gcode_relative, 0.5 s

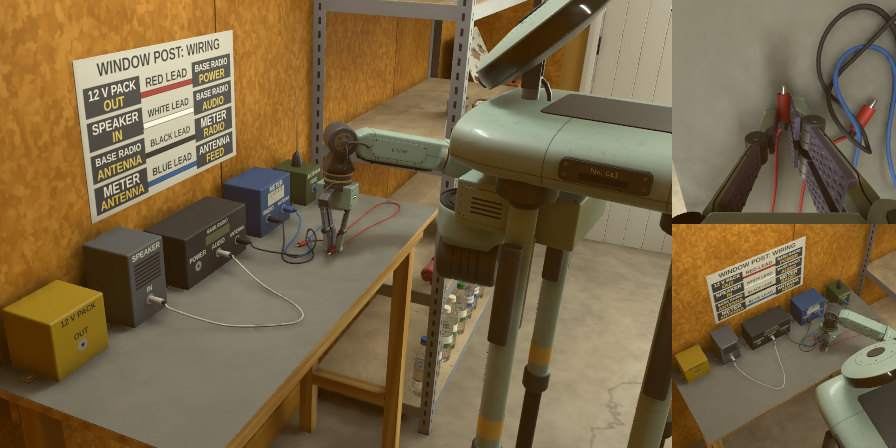R 594 -101 873, -1 7 -100, 98 19 0, 11. Base. Camera -190 1105 1531, 50 -77 -39, -83 -55 3

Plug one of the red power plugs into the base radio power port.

G91 G1 X5.4 Y29.0 Z67.8 A1.8 B-12.1 C-15.0 S0.2
